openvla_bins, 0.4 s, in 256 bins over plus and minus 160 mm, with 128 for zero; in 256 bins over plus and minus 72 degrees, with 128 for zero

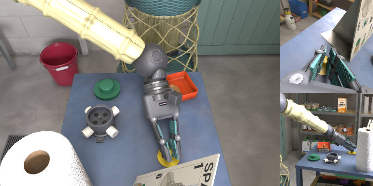R 75 143 547, 21 97 -8, -97 20 -15, 12. Camera 555, 0 -64 -77

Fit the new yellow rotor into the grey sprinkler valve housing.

97 87 105 128 131 132 0
